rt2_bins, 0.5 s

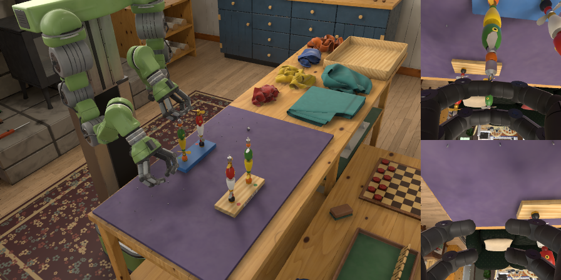R 530 -271 955, 63 0 -78, 0 100 0, 30, tips 18 -23 131, 18 23 131, -18 23 131, -18 -23 131. L 425 -45 1035, 63 4 -78, -7 100 -1, 0, tips 18 5 127, 18 -6 127, -18 -5 129, -18 5 129. Base. Camera 1180 -847 1679, -52 64 -57, 81 59 -7

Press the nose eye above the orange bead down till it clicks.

0 128 128 128 128 128 128 194 128 128 128 128 128 128 128 128 128 128 128 128 127 127 134 128 128 128 255 128 145 139 128 107 145 128 107 146 128 148 146 128 128 128
